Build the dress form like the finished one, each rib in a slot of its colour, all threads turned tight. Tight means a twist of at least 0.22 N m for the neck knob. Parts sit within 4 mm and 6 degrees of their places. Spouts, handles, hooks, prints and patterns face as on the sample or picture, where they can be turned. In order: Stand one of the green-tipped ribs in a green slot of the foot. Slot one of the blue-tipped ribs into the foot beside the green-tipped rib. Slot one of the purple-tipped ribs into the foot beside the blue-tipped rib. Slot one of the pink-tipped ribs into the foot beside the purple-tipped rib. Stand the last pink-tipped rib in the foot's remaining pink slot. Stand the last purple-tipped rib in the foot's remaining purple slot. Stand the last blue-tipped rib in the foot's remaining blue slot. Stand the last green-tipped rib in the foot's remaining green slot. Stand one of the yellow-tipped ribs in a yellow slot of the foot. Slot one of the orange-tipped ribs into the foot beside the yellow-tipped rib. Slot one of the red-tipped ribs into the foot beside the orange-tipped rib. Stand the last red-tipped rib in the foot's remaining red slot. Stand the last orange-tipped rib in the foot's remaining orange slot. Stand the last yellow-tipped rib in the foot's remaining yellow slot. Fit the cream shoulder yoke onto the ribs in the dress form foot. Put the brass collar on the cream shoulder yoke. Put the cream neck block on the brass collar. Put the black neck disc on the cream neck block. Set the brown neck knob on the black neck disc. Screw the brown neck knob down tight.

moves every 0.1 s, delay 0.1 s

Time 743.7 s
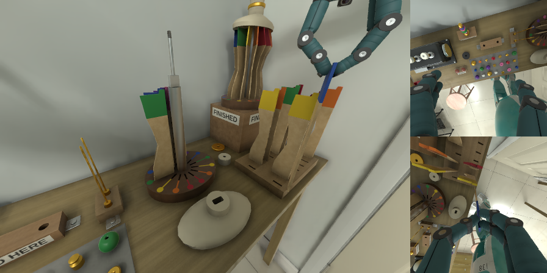C527 R543504308498599484583493445000t500493645i512508646m488508646e613446286 L405487253500600500594500533126t500575645i512426647m488426647e372448189 E481527

R448500525500499501500
R451500528500498501500
R453501530500497501500
R454502532500497501500
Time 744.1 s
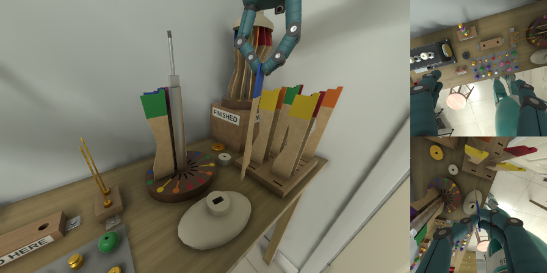C527 R521504317497598482584493446000t500493645i512508646m488508646e592447300 L405488253500600500594500533126t500575645i512426647m488426647e372448189 E481527

R455503534500497500500
R457503534501497500500
R459504531501496501500
R467505525
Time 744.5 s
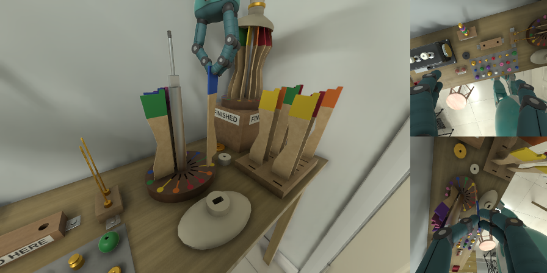C527 R501505331498598481586492450000t500493645i512508646m488508646e568450307 L405488253500600500594500533126t500575645i512426647m488426647e372448189 E481527

R475507519501498500500
R485508512501498500500
R491509506
R496506503
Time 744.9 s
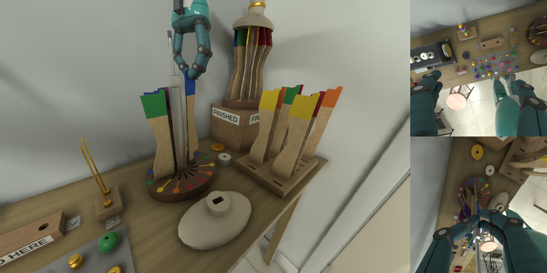C527 R489508339499598481588492454000t500493645i512508646m488508646e552454308 L405488253500600500594500533126t500575645i512426647m488426647e372448189 E481527

hold
hold
hold
R501500500t500518490
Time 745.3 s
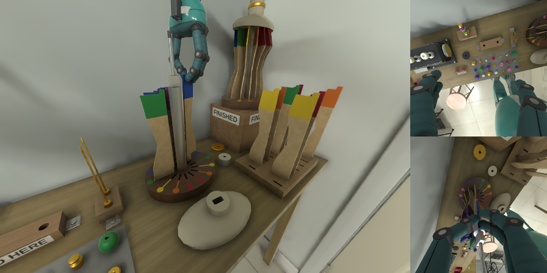C527 R488509340498598482589493454000t500493645i512508646m488508646e551455308 L405488253500600500594500533126t500575645i512426647m488426647e372448189 E481527

R501501501
R501504501
R501507500
R500505500
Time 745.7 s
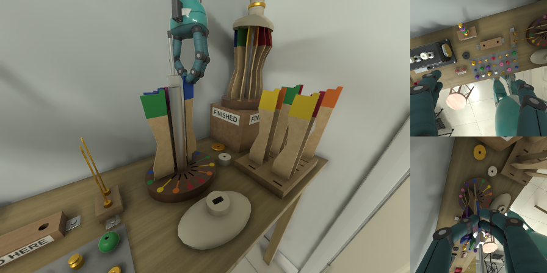C527 R489511340498598482589493454000t500492645i512508646m488508646e551456308 L405488253500600500594500533126t500575645i512426647m488426647e372448189 E481527

hold
hold
hold
R500503499
R499506499
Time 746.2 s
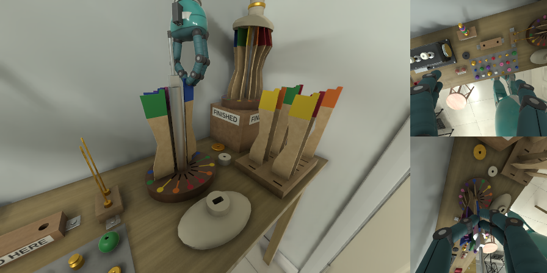C527 R489512340498598482588493454000t500492645i512508646m488508646e551456308 L405488253500600500594500533126t500575645i512426647m488426647e372448189 E481527

R499508499
R499507499501499499500
R500505499
R500501499500500500500
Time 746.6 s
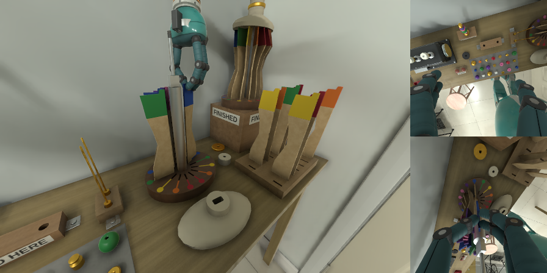C527 R488515340499599483589493455000t500492645i512508646m488508646e551457308 L405488253500600500594500533126t500575645i512426647m488426647e372448189 E481527

R500500500
hold
Rt500514493i500489495m500488495
R500501500t500505498i500496498m500496498
Rt500499500i500501500m500501500
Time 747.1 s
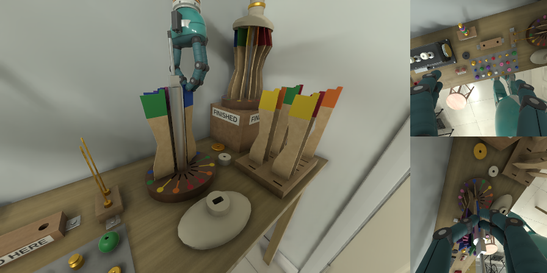C527 R488515340499598483589493454000t500492645i512508646m488508646e551458308 L405488253500600500594500533126t500575645i512426647m488426647e372448189 E481527

R501496500t500498500i500502500m500502500
R502488500t500497500i500503500m500503500
R504480500500498500500
R509477501499496499500
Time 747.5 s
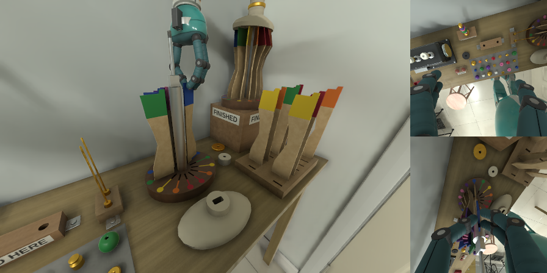C527 R489513340499598483589493454003t500490645i512510646m488510646e551456308 L405488253500600500594500533126t500575645i512426647m488426647e372448189 E481527

R521480502499490499500t500498500
R534485502500484499500t500498500i500501500m500501500e523488499
R547490503500479499500e535489499
R553493504500475500500
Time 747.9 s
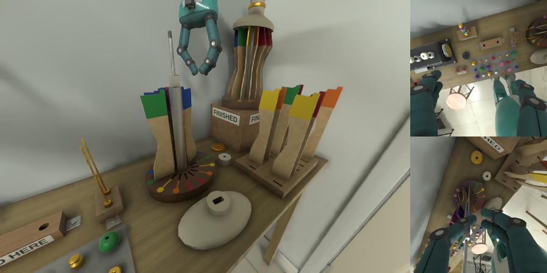C527 R497505340503598482594491468007t500487645i512512646m488512646e557452307 L405488253500600500594500533126t500575645i512426647m488426647e373448189 E481527

R556497505500474500500t500499500
R556497505501474501500
R555500506501474501500
R555502507501474501500
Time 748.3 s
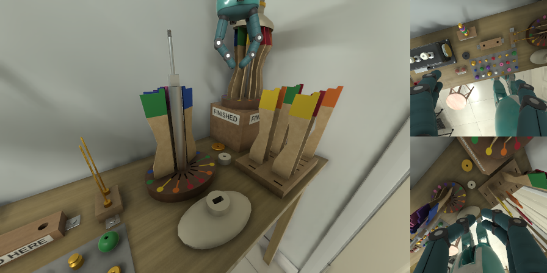C527 R521502343509599486600492505009t500486645i512512646m488512646e576450306 L405487253500600501594500533126t500575645i512426647m488426647e372448189 E481527

R554502509500474501500
R553504512500475501500
R547506516500477501500
R539509518500481500500e514502494
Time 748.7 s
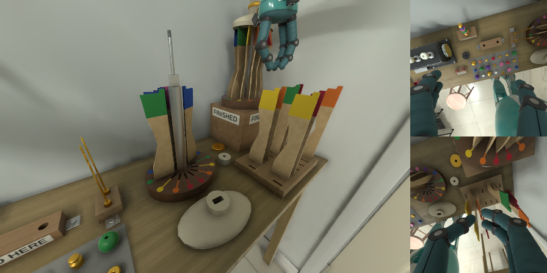C527 R545503347512599490591493542009t500486645i512512646m488512646e592451301 L405487253500600500594500533126t500575645i512426647m488426647e372448189 E481527

R525512515500488500500
R512513509500494500500
R504510504500497499500
hold
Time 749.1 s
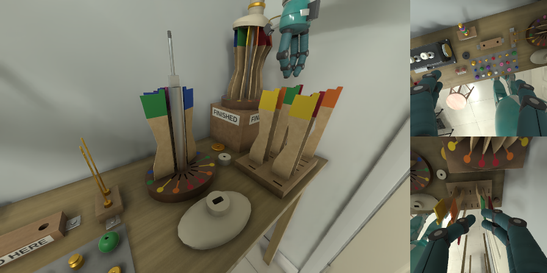C527 R557508353513599492581494559009t500486645i512512646m488512646e596453300 L405488253500600500594500533126t500575645i512426647m488426647e372448189 E481527

hold
hold
R505500503
R509501506
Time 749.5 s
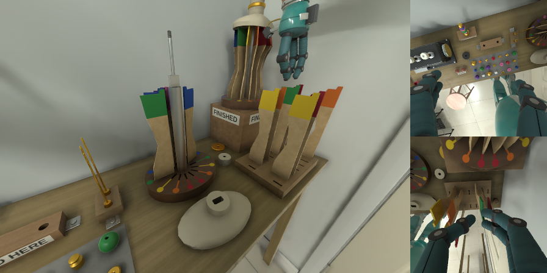C527 R557509354514599493580493559009t500486645i512512646m488512646e596453300 L405487253500600500594500533126t500575645i512426647m488426647e372448189 E481527

R507502505
R503503502
R500506500
R500510499
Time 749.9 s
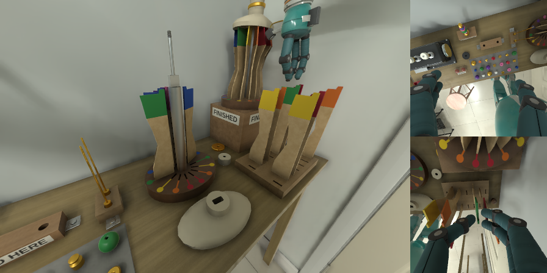C527 R559510355514599493580493559009t500486645i512512646m488512646e596454300 L405487253500600500594500533126t500575645i512426647m488426647e372448189 E481527

R500512500
R500513500
R500511500
R500507500
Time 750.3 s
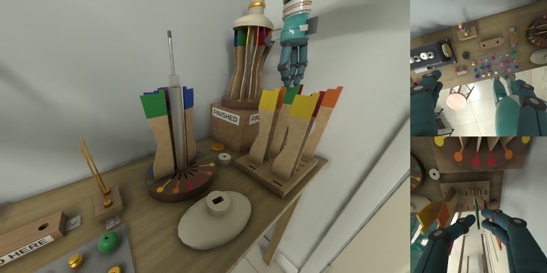C527 R559514355514599493580493559009t500486645i512512646m488512646e597456300 L405487253500600500594500533126t500575645i512426647m488426647e372448189 E481527

hold
hold
hold
Rt500504500i500496500m500496500
hold
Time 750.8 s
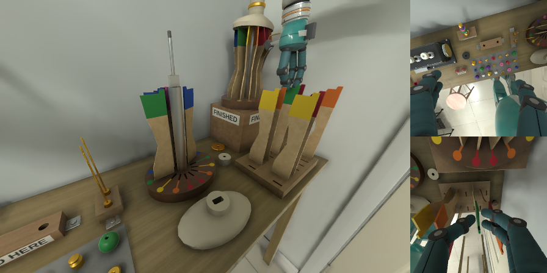C527 R559516355514599493580493559009t500486645i512512646m488512646e597456300 L405487253500600500594500533126t500575645i512426647m488426647e372448189 E481527

Rt500504500m500496500
Rt500504500i500496500m500496500
Rt500500501i500496500m500496500
Rt500501500i500501500m500499500
R500501500t500508496i500495497m500495497
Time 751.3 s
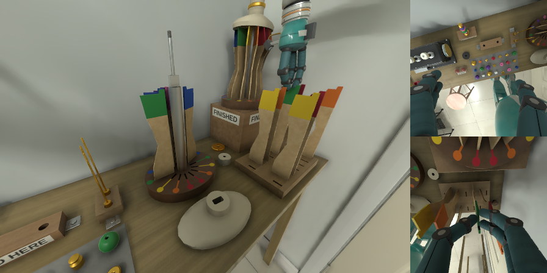C527 R559516355514599493580493559001t500490646i512509647m488508647e597456300 L405487253500600500594500533126t500575645i512426647m488426647e372448189 E481527

Rt500516492i500490495m500490495
Rt500521488i500485492m500485492
Rt500519489i500486493
R497496498i500485493m500485493
R493490495t500518490
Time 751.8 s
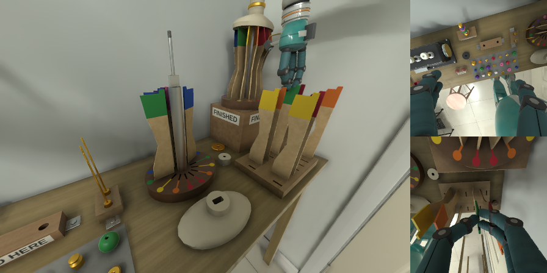C527 R559516355514599493580493559000t500492645i512507646m488507646e597456300 L405488253500600500594500533126t500575645i512426647m488426647e372448189 E481527

R492483495
R496479497
R499482499
hold
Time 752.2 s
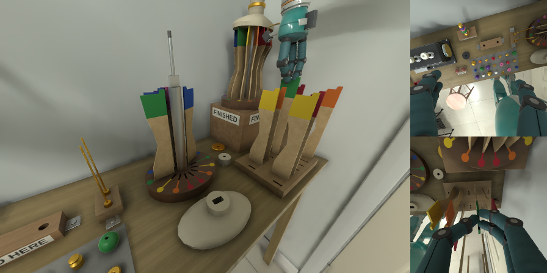C527 R557510353514599493580493559000t500492644i512507645m488507646e597454300 L405487253500600500594500533126t500575645i512426647m488426647e372448189 E481527

hold
hold
hold
R505497494500504500500
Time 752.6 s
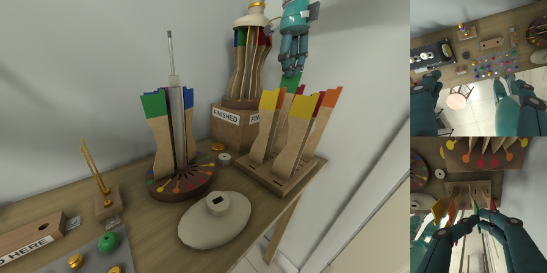C527 R557508354514599493580493559000t500492644i512507646m488507646e596453300 L405488253500600500594500533126t500575645i512426647m488426647e372448189 E481527

R511495486500508500500
R518495478500512500500
R521496471499516500500
R521497467499518500500
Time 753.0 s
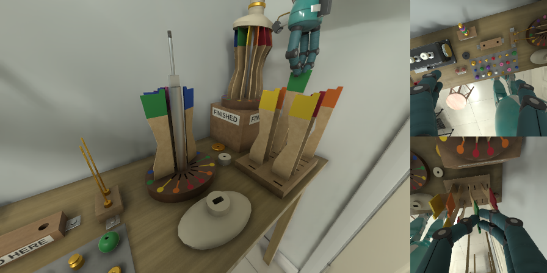C527 R560507350513599492585493553000t500492644i512507646m488507646e602452296 L405487253500600500594500533126t500575645i512426647m488426647e372448189 E481527

R519497465500519500500
R515497464500520499500
R511498464499520499500
R506498464499520499500
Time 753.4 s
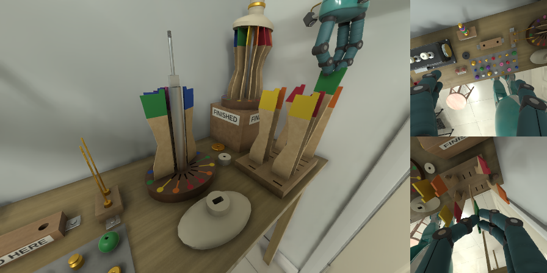C527 R570505333510599488597493524000t500492644i512507646m488507646e615450285 L405487253500600500594500533126t500575645i512426647m488426647e372448189 E481527

R501498465499521499500
R495498466499521499500
R489498468499520499500
R481498471498520498500e501495495
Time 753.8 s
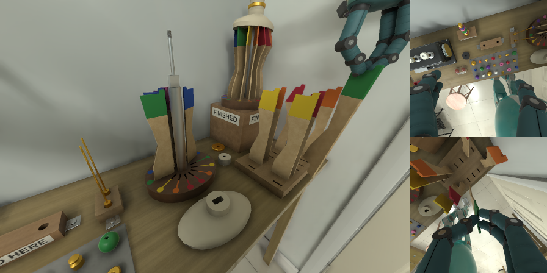C527 R571505319508599485600491497000t500492644i512507646m488507646e622449277 L405487253500600500594500533126t500575645i512426647m488426647e372448189 E481527

R475498475498521498500e495494503
R468498482498520498500
R464498488498518499500
R461499496499516499500
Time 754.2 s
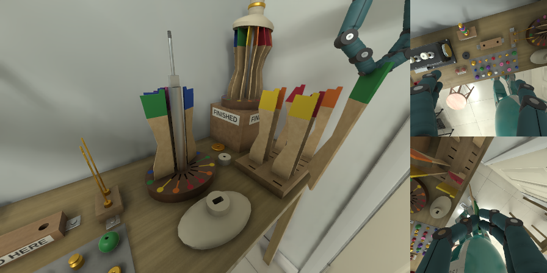C527 R560504307505598481593488465000t500492644i512507646m488507646e621447278 L405488253500600500594500533126t500575645i512426647m488426647e372448189 E481527

R460499502499515499500
R460499508498513499500
R462499513499511499500
R463500516499510499500e469497522
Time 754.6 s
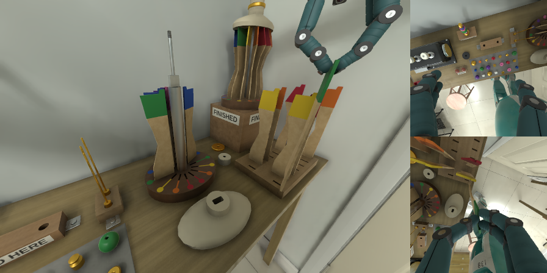C527 R543503307502598479583486446000t500492644i512507646m488507646e610447288 L405488253500600500594500533126t500575645i512426647m488426647e372448189 E481527

R465500518499509500500
R465500520499508500500
R465501521499508500500
R466501522500507500500
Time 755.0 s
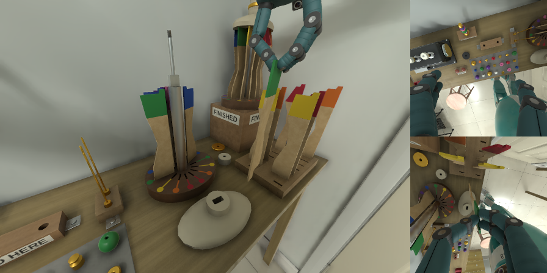C527 R527503314500597476574484435000t500492644i512507646m488507646e596446298 L405487253500600500594500533126t500575645i512426647m488426647e372448189 E481527

R467501523500506500500
R467501523500506500500
R467502523500506500500
R467503524500506500500
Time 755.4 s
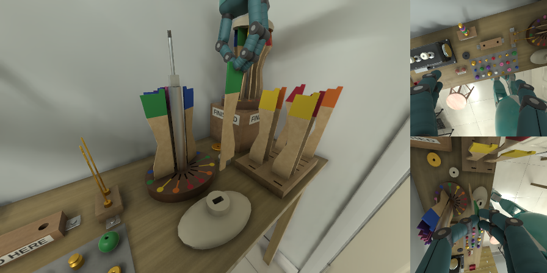C527 R512503324498597475567483428000t500492644i512507646m488507646e580448304 L405487253500600500594500533126t500575645i512426647m488426647e372448189 E481527

R469504524500505500500
R472505521501505500500
R476507516501504500500
R483508510
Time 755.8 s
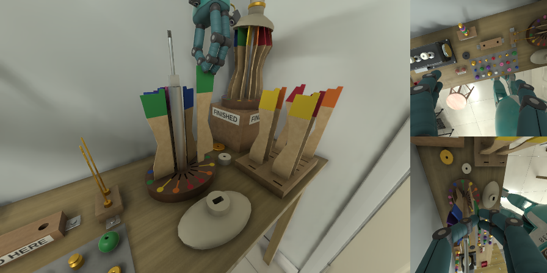C527 R500505333497597475562482424000t500492644i512507646m488507646e564451307 L405487253500600500594500533126t500575645i512426647m488426647e372448189 E481527

R490509505501501500500
R496506502
hold
hold
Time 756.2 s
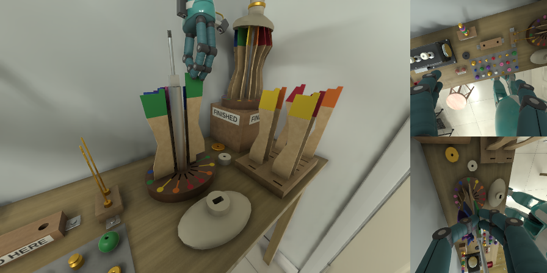C527 R493508336496597476559483421000t500492644i512507646m488507646e558453308 L405487253500600500594500533126t500575645i512426647m488426647e372448189 E481527

hold
R501502500
R501504499
R501503499
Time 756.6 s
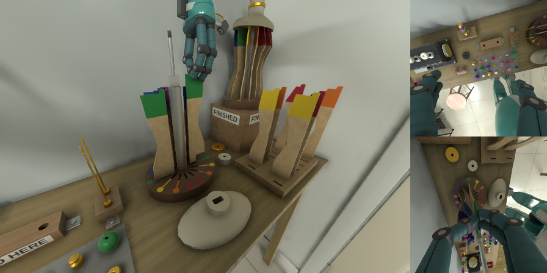C527 R494509336496597476559483421000t500492644i512507646m488507646e558453308 L405487253500600500594500533126t500575645i512426647m488426647e372448189 E481527

hold
R500503500
R500506500
R500506500
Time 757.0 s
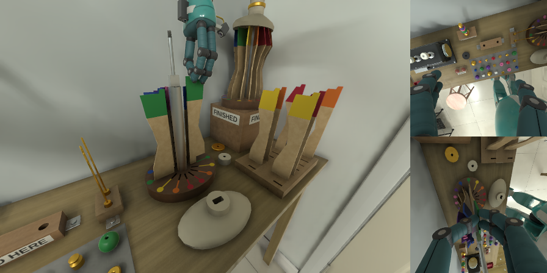C527 R494510336496597476559483421000t500492644i512507646m488507646e558454308 L405487253500600500594500533126t500575645i512426647m488426647e372448189 E481527

R500502500
hold
hold
R500502500
R499506501499501500500
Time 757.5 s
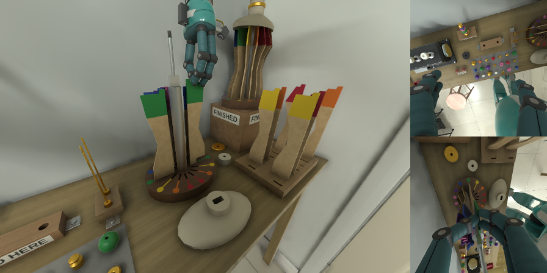C527 R494511336496597476560483421000t500492644i512507646m488507646e558455308 L405487253500600500594500533126t500575645i512426647m488426647e372448189 E481527

R499508501
R499507501
R500504500
hold
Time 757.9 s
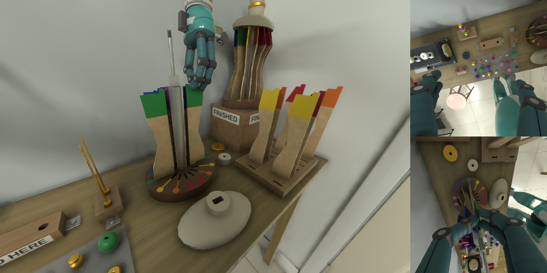C527 R493514336496597475559482421000t500492644i512507646m488507646e558456309 L405487253500600500594500533126t500575645i512426647m488426647e372448189 E481527

hold
hold
R500501500t500509496i500492497m500492497
Rt500501500i500499500m500499500
R500496500t500498500i500501500m500501500
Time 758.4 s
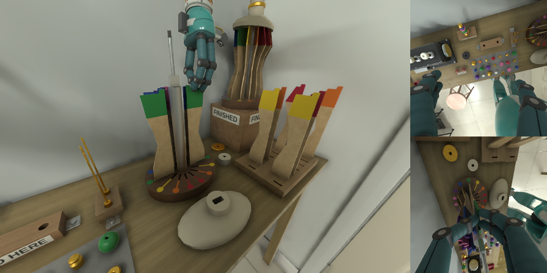C527 R494515336496597475559482421000t500492645i512508646m488507646e558456309 L405487253500600500594500533126t500575645i512426647m488426647e372448189 E481527

R501489499500499500500t500498500i500503500m500503500
R503481499502497500500t500498499
R507478498503494501500
R515480496505489502500t500498500m500502500e519483496
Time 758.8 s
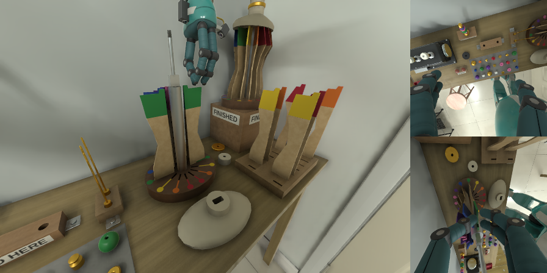C527 R494510336497597476560483422003t500489645i512510646m488510646e559454308 L405487253500600500594500533126t500575645i512426647m488426647e372448189 E481527

R523485494506483503500t500498501i500502500m500502500
R528490493504478502500t500498501m500502500
R531493492502475501500
R532496492501474500500
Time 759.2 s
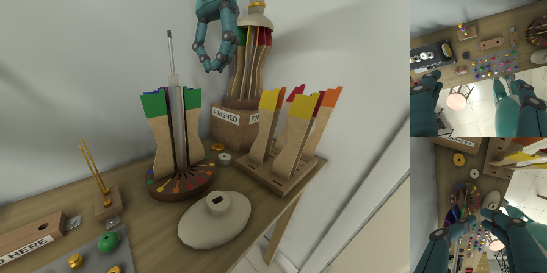C527 R503503334498599483578491438007t500487645i512512646m488512646e569448306 L405487253500600500594500533126t500575645i512426647m488426647e372448189 E481527

R532498492500474500500t500499500
R532499492500474501500
R532499491500474501500
R532500491500474501500
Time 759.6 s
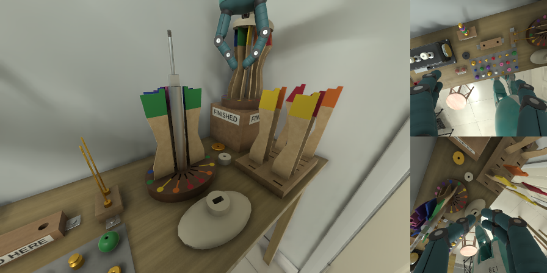C527 R519502330504599485597492477009t500486645i512512646m488512646e581448304 L405487253500600500594500533126t500575645i512426647m488426647e372448189 E481527

R532501492500474500500
R532501492500473500500
R532502491500474501500e526498487
R532503491500474501500
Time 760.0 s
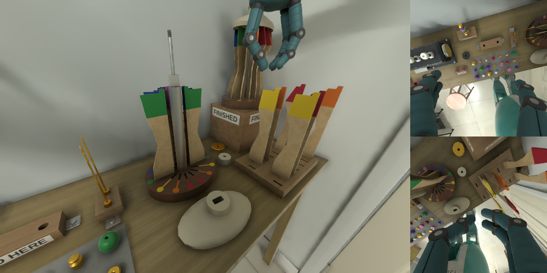C527 R533503327509599488598493516009t500486645i512512646m488512646e593449300 L405487253500600500594500533126t500575645i512426647m488426647e372448189 E481527

R532504491500474500500
R529507492499476500500
R524508494499480500500
R517511496500486500500
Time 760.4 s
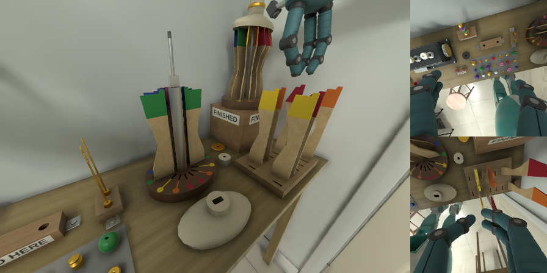C527 R545505324512599491588493547009t500486645i512512646m488512646e604449294 L405488253500600500594500533126t500575645i512426647m488426647e372448189 E481527

R510512497500492500500
R504508499
hold
hold
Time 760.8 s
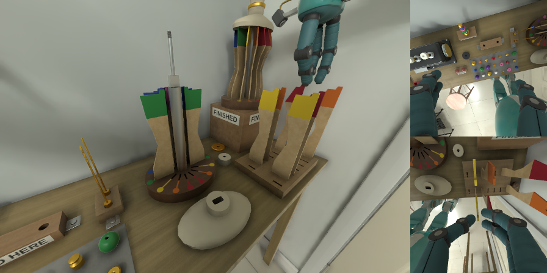C527 R550509322513599493580493559009t500486645i512512646m488512646e609451291 L405488253500600500594500533126t500575645i512426647m488426647e372448189 E481527

hold
R500507500
R500513500
R499515500
R500513500
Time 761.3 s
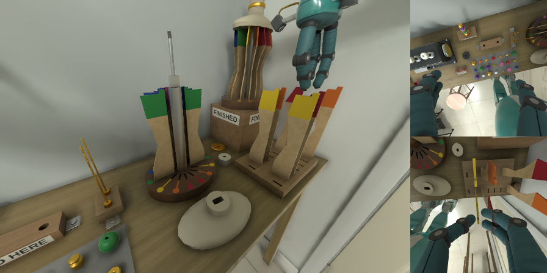C527 R550512323513599493580493559009t500486645i512512646m488512646e609452291 L405488253500600500594500533126t500575645i512426647m488426647e372448189 E481527

R500510500
R500507500
hold
R500501500
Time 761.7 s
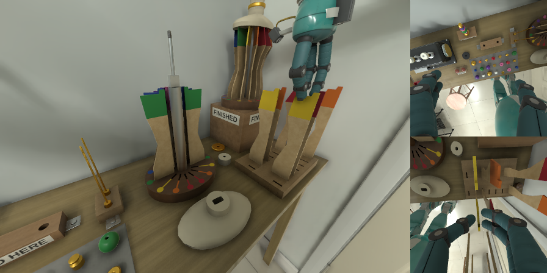C527 R550516323513599493580493559009t500486645i512512646m488512646e609453292 L405488253500600500594500533126t500575645i512426647m488426647e372448189 E481527

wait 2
Rt500505500i500496500m500496500
hold
Rm500496500
Rt500505500i500496500m500495500
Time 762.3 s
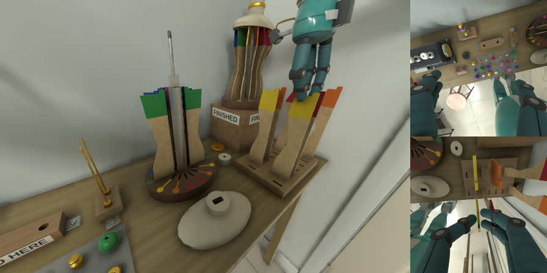C527 R550517323513599493580493559004t500489645i512510646m488510646e609453292 L405488253500600500594500533126t500575645i512426647m488426647e372448189 E481527

Rt500499500i500496500m500495500
Rt500503498i500498499m500498499
Rt500512494i500493496m500492496
Rt500520490i500488494m500488494
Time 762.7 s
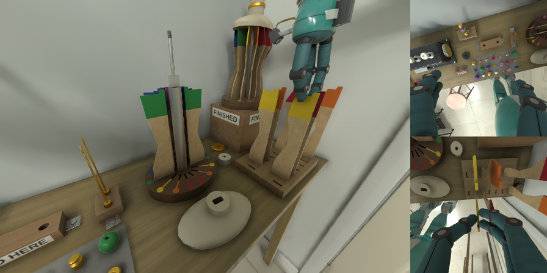C527 R550516323513599493580493559001t500489646i512508647m488507647e609453292 L405488253500600500594500533126t500575645i512426647m488426647e372448189 E481527

R500497500t500521489i500486493m500486493
R500490500i500485493m500485492
R500483500
R500479500m500485493
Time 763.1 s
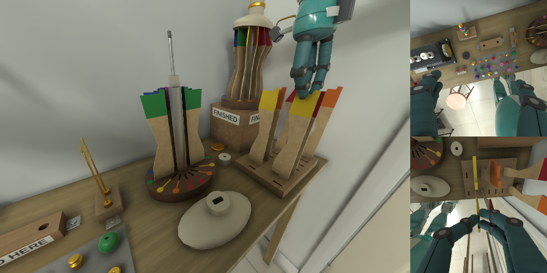C527 R550515323513599493580493559000t500492645i512508646m488507646e609453292 L405488253500600500594500533126t500575645i512426647m488426647e372448189 E481527

R500483500
R500491500
R500498500
hold
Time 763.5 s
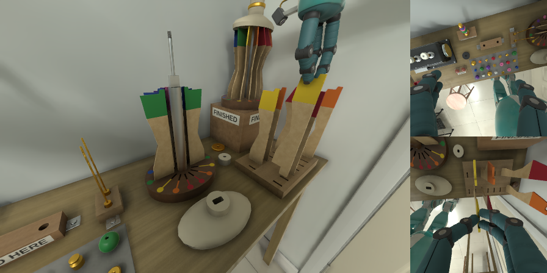C527 R550508323513599493580493559000t500492645i512508646m488507646e609451291 L405488253500600500594500533126t500575645i512426647m488426647e372448189 E481527

hold
R495497500500504500500e495495502
R489495500500509499500
R482495501500515498500
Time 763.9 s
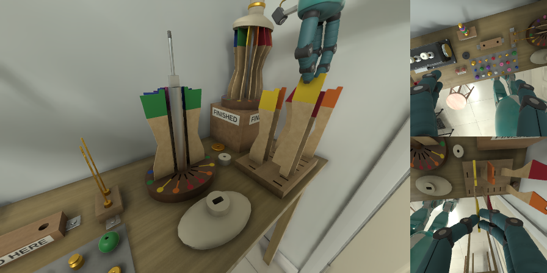C527 R549508323513599493582493557000t500492645i512508646m488507646e608450291 L405488253500600500594500533126t500575645i512426647m488426647e372448189 E481527

R477496501500521498500
R475497503500525499500
R475497505500526499500
R476498505499526500500
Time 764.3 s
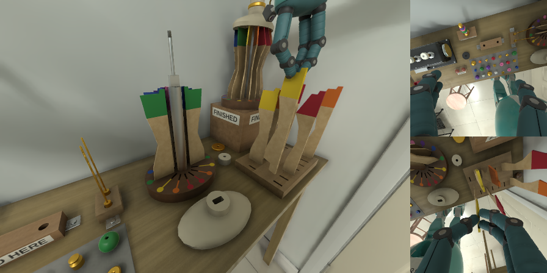C527 R540506323513599489595491531000t500492645i512508646m488507646e600449296 L405487253500600500594500533126t500575645i512426647m488426647e372448189 E481527

R477499506500526500500
R478499507500526500500
R478498507500526500500
R478498506500527500500e485496505
